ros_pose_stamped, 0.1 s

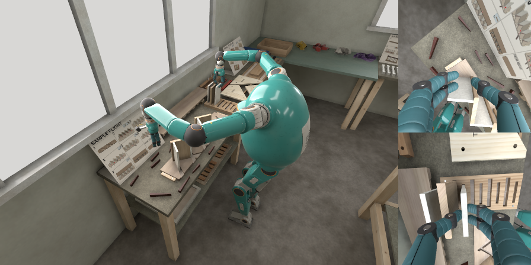R 506 -354 191, 0 0 -100, -100 0 0, 4, tips 0 -11 145, 12 11 146, -12 11 146. L 466 474 252, -1 1 -100, 80 -60 -1, 22, tips 0 20 145, 12 -19 146, -12 -19 146. Base. Camera -186 1093 1064, 39 -65 -65, -86 -51 -1
right_pose: {position: {x: 0.5059, y: -0.3535, z: 0.1914}, orientation: {x: 0.707, y: -0.707, z: 0.000, w: 0.003}}
right_gripper: {position: 0.0040}
right_thumb: {thumb_x: 0.0000, thumb_y: -0.0105, thumb_z: 0.1447}
right_index: {index_x: 0.0115, index_y: 0.0105, index_z: 0.1462}
right_middle: {middle_x: -0.0115, middle_y: 0.0105, middle_z: 0.1459}
left_pose: {position: {x: 0.4660, y: 0.4740, z: 0.2516}, orientation: {x: -0.893, y: -0.450, z: 0.002, w: 0.005}}
left_gripper: {position: 0.0219}
left_thumb: {thumb_x: 0.0000, thumb_y: 0.0202, thumb_z: 0.1453}
left_index: {index_x: 0.0115, index_y: -0.0189, index_z: 0.1462}
left_middle: {middle_x: -0.0115, middle_y: -0.0189, middle_z: 0.1462}
base: {forward: 0.0000, left: 0.0000, turn_left: 0.000}

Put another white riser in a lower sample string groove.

right_pose: {position: {x: 0.4983, y: -0.3396, z: 0.2126}, orientation: {x: 0.707, y: -0.707, z: -0.003, w: 0.008}}
right_gripper: {position: 0.0000}
right_thumb: {thumb_x: 0.0000, thumb_y: 0.0131, thumb_z: 0.1317}
right_index: {index_x: 0.0115, index_y: -0.0074, index_z: 0.1378}
right_middle: {middle_x: -0.0115, middle_y: -0.0071, middle_z: 0.1374}
left_pose: {position: {x: 0.4658, y: 0.4742, z: 0.2516}, orientation: {x: -0.893, y: -0.450, z: 0.001, w: 0.005}}
left_gripper: {position: 0.0225}
left_thumb: {thumb_x: 0.0000, thumb_y: 0.0204, thumb_z: 0.1454}
left_index: {index_x: 0.0115, index_y: -0.0192, index_z: 0.1463}
left_middle: {middle_x: -0.0115, middle_y: -0.0192, middle_z: 0.1463}
